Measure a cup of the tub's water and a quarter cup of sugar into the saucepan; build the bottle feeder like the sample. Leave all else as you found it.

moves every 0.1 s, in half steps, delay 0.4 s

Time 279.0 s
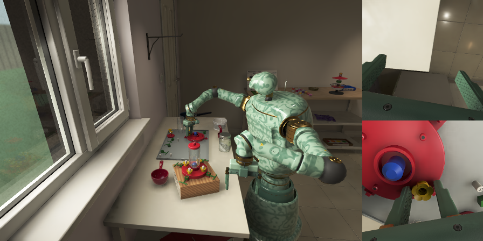C521 R511673606492599507434500425041e566601651 L563652421497599488597500476109e629610397

R480460473498506499500
R453464451498512499500
R427480434495518495493
R412494423495520495500
R407502421495520495500
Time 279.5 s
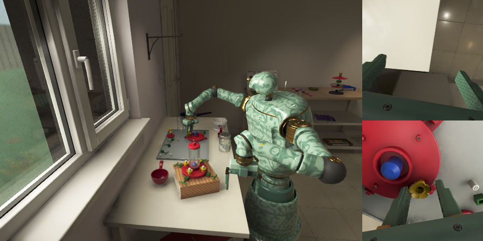C521 R509670605492599507433500426041e565600651 L563652422497599488597500476109e629610397

R405510423495520495500
R406516427493520498500
R418524440494518500500
R437530456496512499500
R466522476498506501500
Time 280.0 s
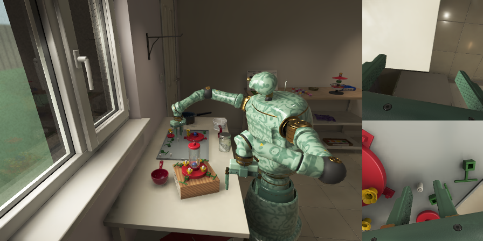C521 R488667586498600504421501438034e548597629 L563652421497599488597500476109e629610397

hold
R499500502
hold
R500502500
R504514501
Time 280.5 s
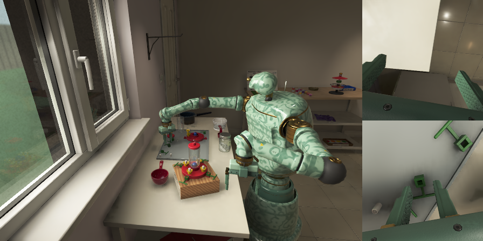C521 R472672574501600500415500448034e539607601 L563652421497599488597500475109e629610397

R509526502500502500500
R507528504
R502522501
R502512499
R502506499500500500475
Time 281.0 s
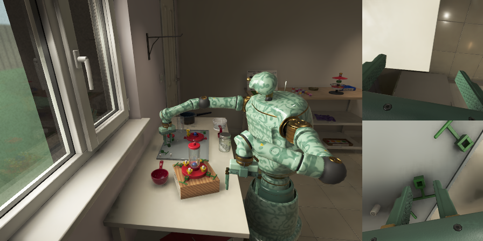C521 R472674574500600500415500448034e539607602 L563652421497599488597500476109e629610397

hold
hold
hold
R502494501
R503470503500498500500
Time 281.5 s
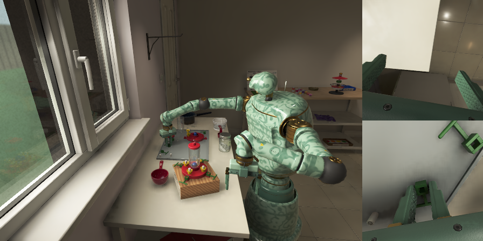C521 R473679574500600500414500448021e539610602 L563652421497599488597500476109e629610397

R510442512500492500500e507460525
R533426536500474500500e517444568
R557430563500456500500e533446607
R574450583499442498500
R583470593499432498500
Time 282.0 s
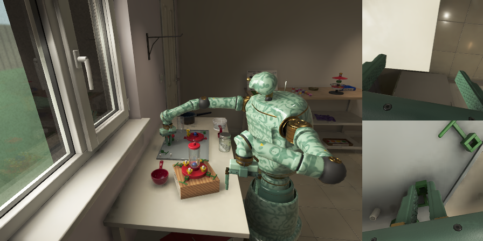C521 R474675575500600500415500447016e539608603 L563652421497599488597500476109e629610397

R588488596499430498500
R585504594501432498500
R566526573501448498500
R545540548499464498500
R522530525499482498500
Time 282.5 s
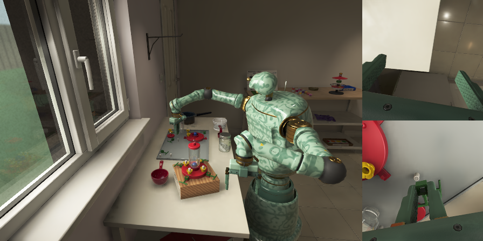C521 R490662594499600500449499414016e549598630 L563652421497599488597500476109e629610397

R507510510500494500500
R502500501
R502498499
R499498498
R496500495500494500500
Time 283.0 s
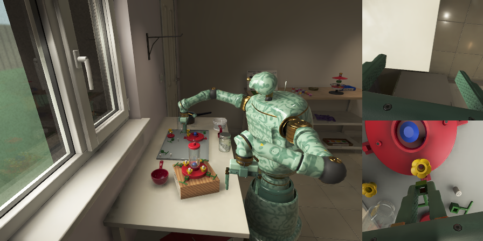C521 R503668607500600499482499402016e562603648 L563652421497599488597500476109e629610397

R495506489500490500500
R497512490500492500500
R499518498
R501522502
R500524500
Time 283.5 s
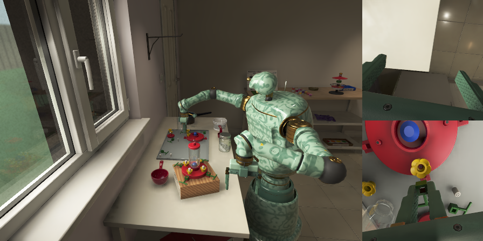C521 R503668607500600500485500401016e562603648 L563652421497599488597500476109e629610397

R502522499
R502518499
R500522500
R502528499
R502522501
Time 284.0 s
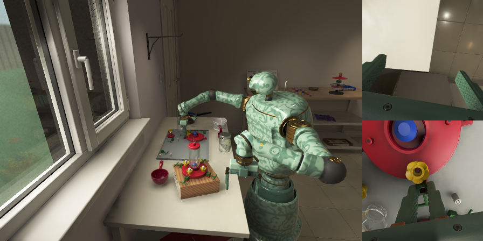C521 R502674606500600500487500401016e560605647 L563652421497599488597500476109e629610397

hold
R502510499
R502510499
hold
R502518499
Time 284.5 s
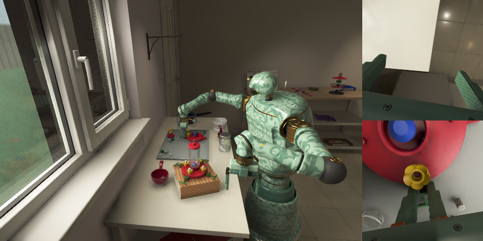C521 R502677606500600500487500401016e560607647 L563652421497599488597500476109e629610397

R502526499
R502526501
R502524501
R502510501
R502494501
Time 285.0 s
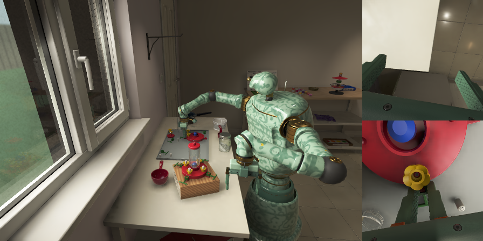C521 R502678606500600500487500401016e560607647 L563652421497599488597500476109e629610397

R502492499
R502492499
R502494499
hold
hold
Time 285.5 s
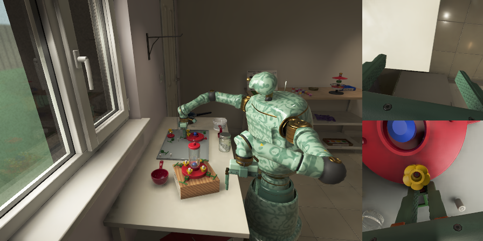C521 R502678606500600500487500401016e560607647 L563652421497599488597500476109e629610397

hold
R502500499
R502504499499500498512e499494498
hold
R500500500500500500500
